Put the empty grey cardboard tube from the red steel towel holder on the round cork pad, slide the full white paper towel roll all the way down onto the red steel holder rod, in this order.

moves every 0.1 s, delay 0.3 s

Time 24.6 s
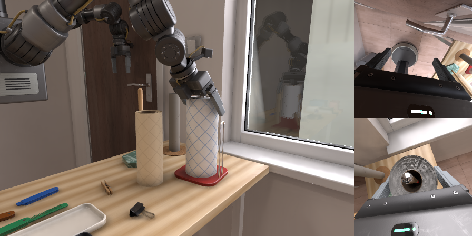C511 R526528414545579542568500427105e470425415 L431500549500600500574500433110e369431553

R493456494
R490447493
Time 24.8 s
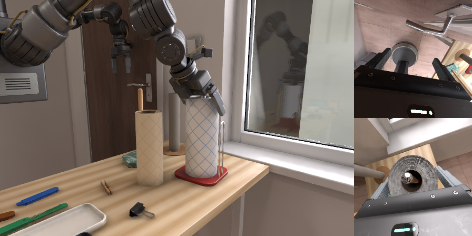C511 R526526414545579542568500427110e469424415 L432500549500600500574500433110e369431553

R489444491
R489448489
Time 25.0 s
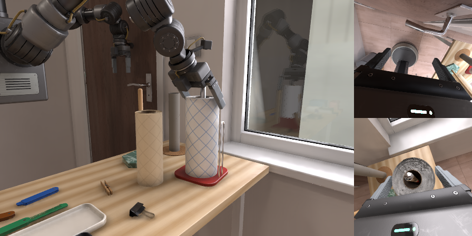C511 R525518412545579542568500427110e466419416 L432500549500600500574500433110e369431553

R490458490e481482506
R492470493e489490506
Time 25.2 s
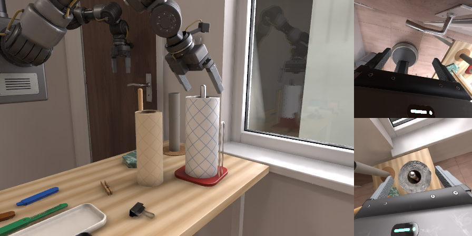C511 R522507411545579542568500427110e460412417 L431500549500600500574500433110e369431553

R497485497
R500494499
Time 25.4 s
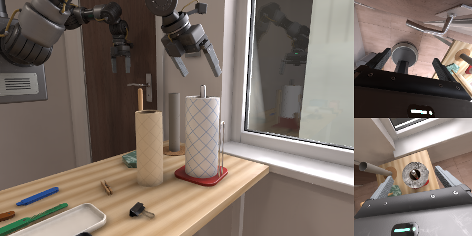C511 R520497408545579542568500426110e455408418 L431500549500600500574500433110e369431553

R500500500
hold
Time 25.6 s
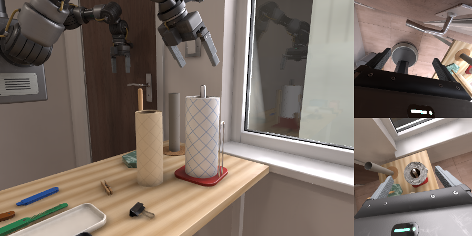C511 R519494408545579542568500427110e454406419 L431500549500600500574500433110e369431553

hold
hold
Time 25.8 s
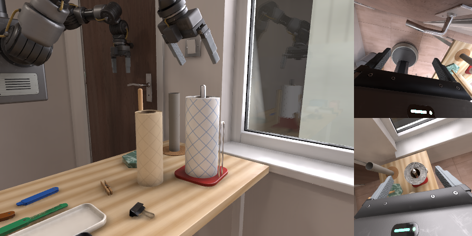C511 R519494408545579542568500427110e454406419 L431500549500600500574500433110e369431553

hold
hold
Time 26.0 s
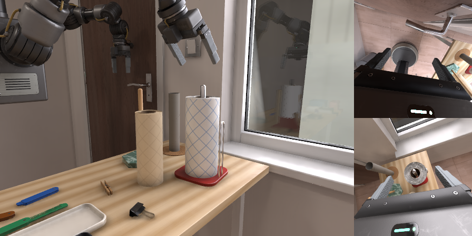C511 R519494408545579542568500427110e454406419 L431500549500600500574500433110e369431553

hold
hold
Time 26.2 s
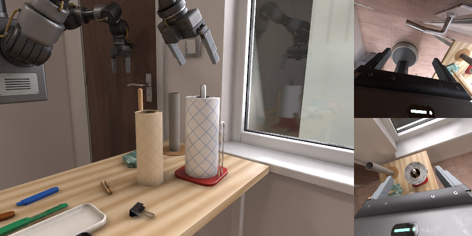C511 R519494408545579542568500427110e454406419 L431500549500600500574500433110e369431553

hold
hold
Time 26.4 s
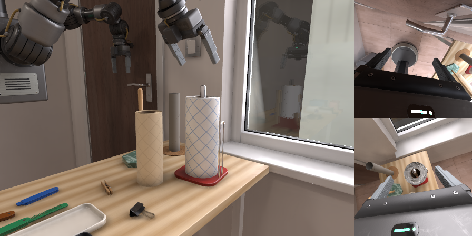C511 R519494408545579542568500427110e454406419 L431500549500600500574500433110e369431553

hold
hold
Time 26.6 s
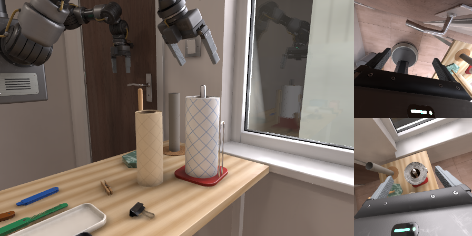C511 R519494408545579542568500427110e454406419 L431500549500600500574500433110e369431553

done
